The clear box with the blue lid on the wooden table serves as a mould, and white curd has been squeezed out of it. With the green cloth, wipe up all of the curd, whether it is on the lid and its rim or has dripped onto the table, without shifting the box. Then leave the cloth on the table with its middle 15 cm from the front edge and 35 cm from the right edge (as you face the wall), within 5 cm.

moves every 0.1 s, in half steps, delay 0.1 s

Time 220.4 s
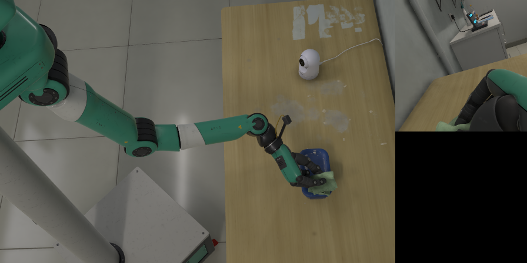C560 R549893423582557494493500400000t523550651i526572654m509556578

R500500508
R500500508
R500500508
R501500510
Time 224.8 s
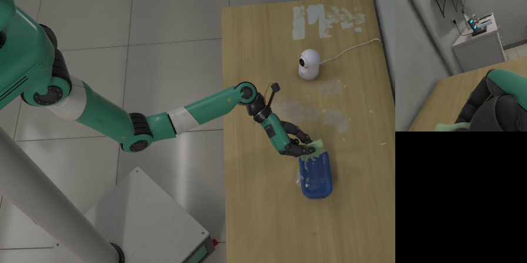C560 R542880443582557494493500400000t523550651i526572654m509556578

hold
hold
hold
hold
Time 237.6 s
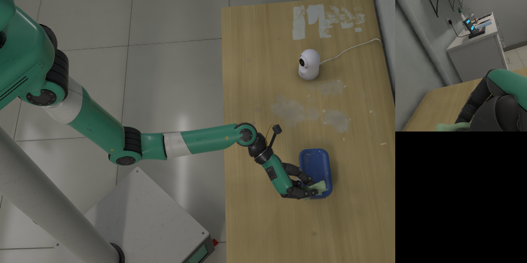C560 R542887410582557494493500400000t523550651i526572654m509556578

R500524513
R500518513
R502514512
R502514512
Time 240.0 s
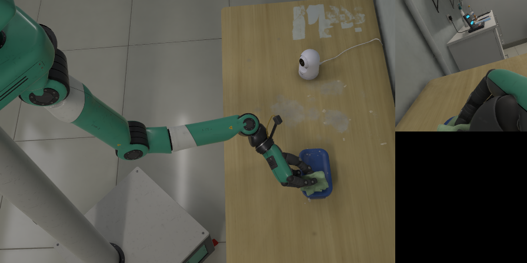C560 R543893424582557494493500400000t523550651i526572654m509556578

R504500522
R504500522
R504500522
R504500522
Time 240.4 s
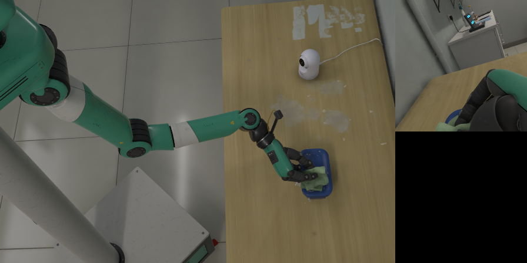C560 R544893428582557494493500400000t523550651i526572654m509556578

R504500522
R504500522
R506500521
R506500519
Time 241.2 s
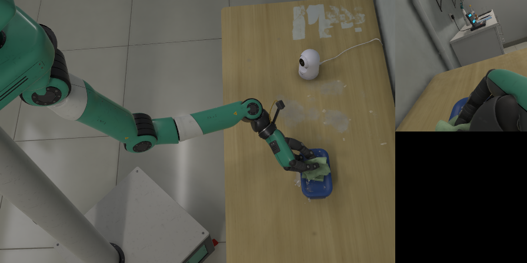C560 R546893437582557494493500400000t523550651i526572654m509556578

R505500515
R504500513
R504500513
R505500515
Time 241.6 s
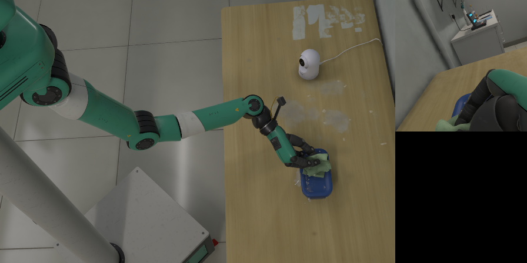C560 R547893440582557494493500400000t523550651i526572654m509556578

R505498515
R505496515
R502488512
R500476508
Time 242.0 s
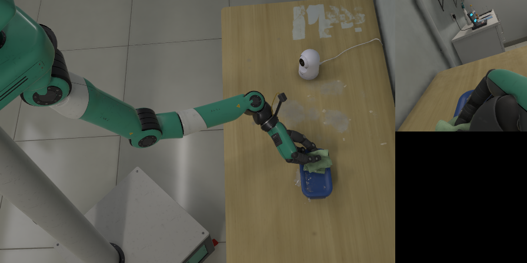C560 R548892443582557494493500400000t523550651i526572654m509556578

R496456501
R493444496500498500500
R477450494500486500500
R461464495500474500500
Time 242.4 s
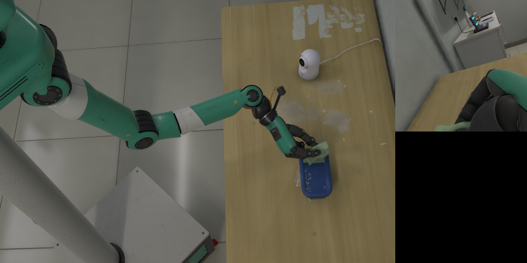C560 R544881443582558500500500400000t523550651i526572654m509556578

R446482495500464500500
R441498497499456498500
R437506498499450498500
R437506498499452498500
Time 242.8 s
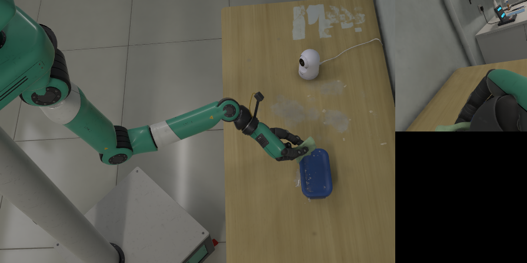C560 R531880444577558527533500406000t523550652i526571654m509556578

R446504500499460498500
R460502500501470498500
R479500500501484498500
hold
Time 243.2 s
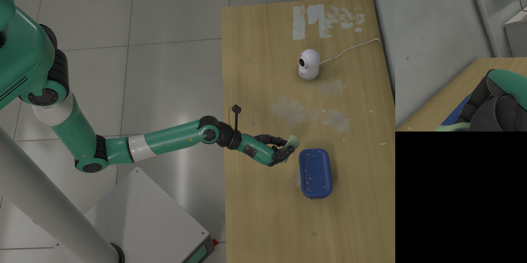C560 R523880445571557541550500413000t523550652i526571654m509556578

R500502500
hold
hold
hold
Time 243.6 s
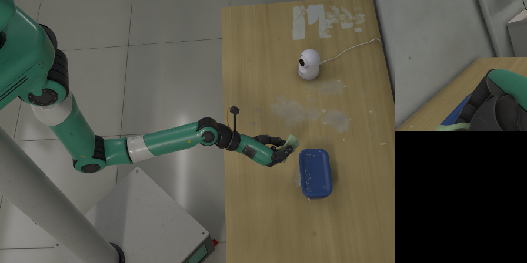C560 R523881445571557541550500413000t523550652i526571654m509556578

hold
hold
hold
hold
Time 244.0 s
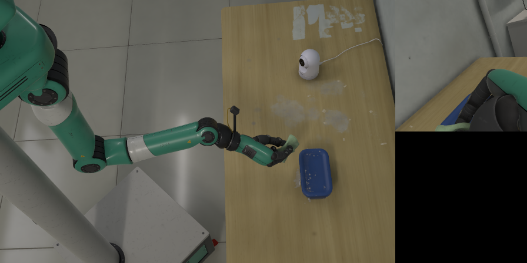C560 R523881445571557541550500413000t523550652i526571654m509556578

hold
hold
hold
hold
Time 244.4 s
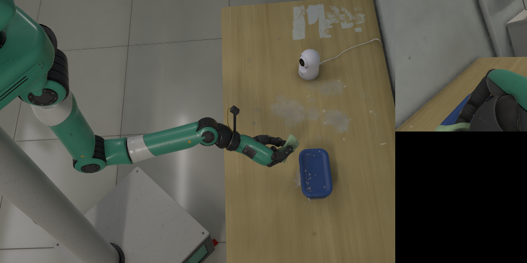C560 R523881445571557541550500413000t523550652i526571654m509556578

hold
hold
hold
hold
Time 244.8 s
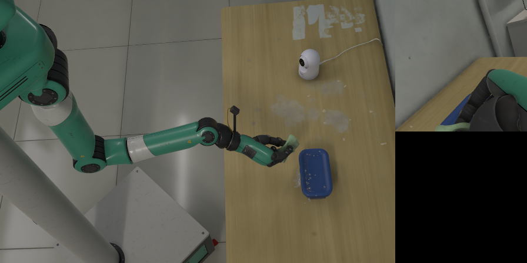C560 R523881445571557541550500413000t523550652i526571654m509556578

hold
hold
hold
hold
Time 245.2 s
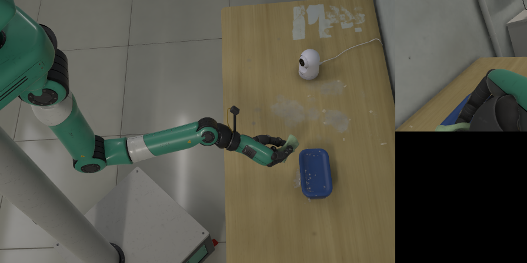C560 R523881445571557541550500413000t523550652i526571654m509556578

hold
hold
hold
hold
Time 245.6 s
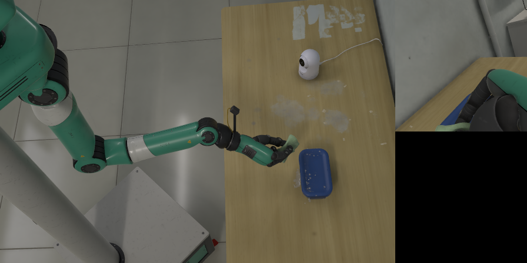C560 R523881445571557541550500413000t523550652i526571654m509556578

hold
hold
hold
hold
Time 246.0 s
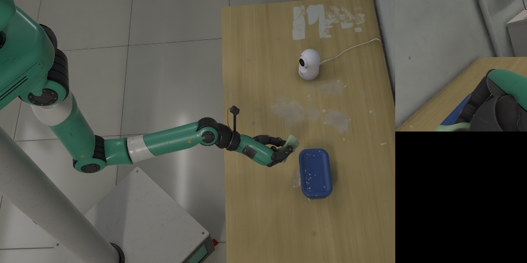C560 R523881445571557541550500413000t523550652i526571654m509556578

hold
hold
hold
hold
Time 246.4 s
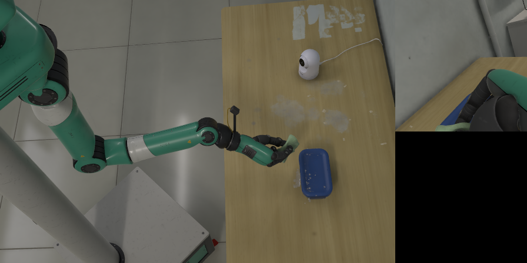C560 R523881445571557541550500413000t523550652i526571654m509556578

hold
hold
hold
hold
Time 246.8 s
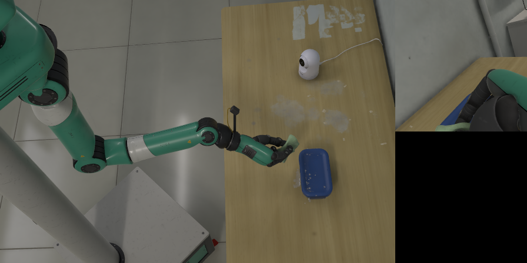C560 R523881445571557541550500413000t523550652i526571654m509556578

hold
hold
hold
hold
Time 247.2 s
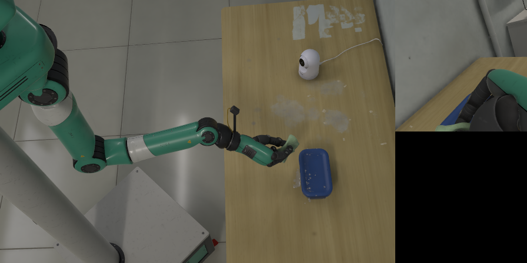C560 R523881445571557541550500413000t523550652i526571654m509556578

hold
hold
hold
hold
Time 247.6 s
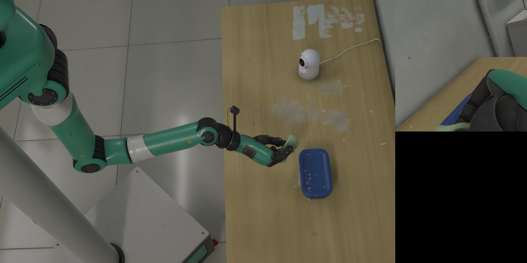C560 R523881445571557541550500413000t523550652i526571654m509556578

hold
hold
hold
hold
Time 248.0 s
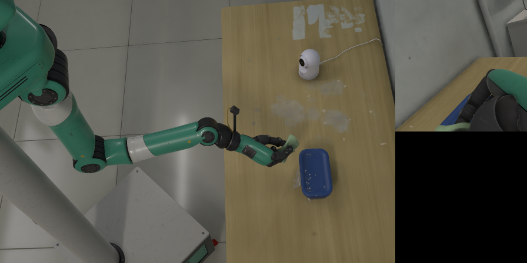C560 R523881445571557541550500413000t523550652i526571654m509556578

hold
hold
hold
hold
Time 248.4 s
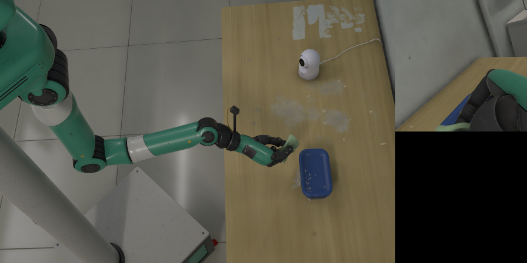C560 R523881445571557541550500413000t523550652i526571654m509556578

hold
hold
hold
hold
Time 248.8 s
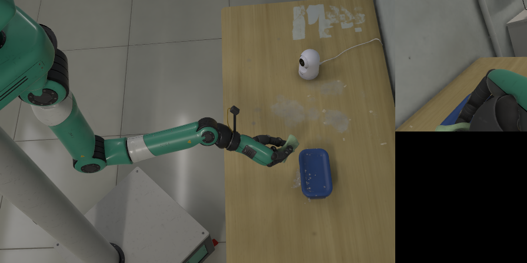C560 R523881445571557541550500413000t523550652i526571654m509556578

hold
hold
hold
hold
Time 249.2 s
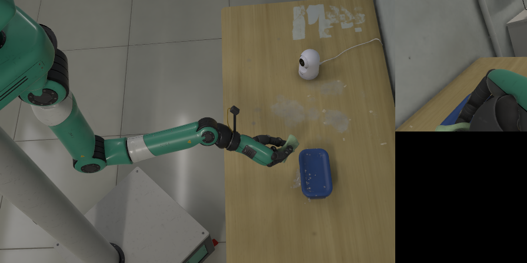C560 R523881445571557541550500413000t523550652i526571654m509556578

hold
hold
hold
hold
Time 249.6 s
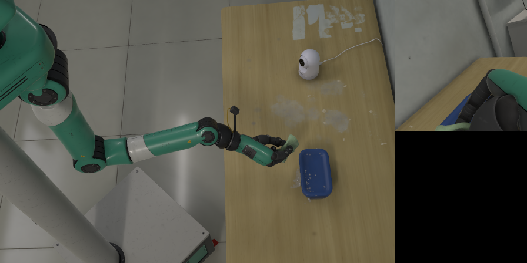C560 R523881445571557541550500413000t523550652i526571654m509556578

R500520500
R501542498
R503552495
R504550493
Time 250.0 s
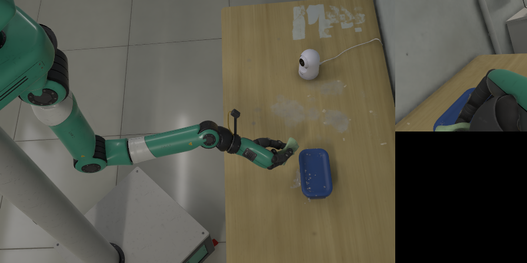C560 R524890444571557541550500413000t523550652i526571654m509556578

R508536485
R511520480
R511510480
R509506481
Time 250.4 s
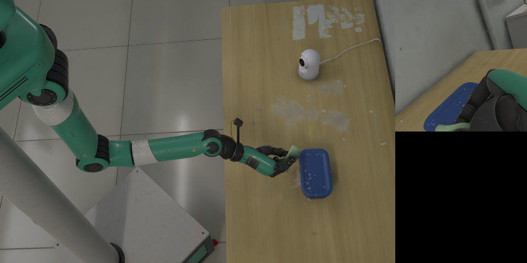C560 R526894440571557541550500413000t523550652i526571654m509556578

R507504483
R507502483
R506502484
R504502486
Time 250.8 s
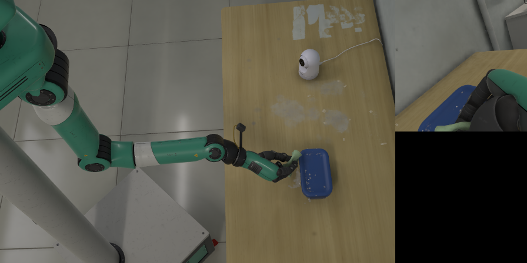C560 R527895437571557541550500413000t523550652i526571654m509556578

R502500487
R502498487
R501500489
R501500489
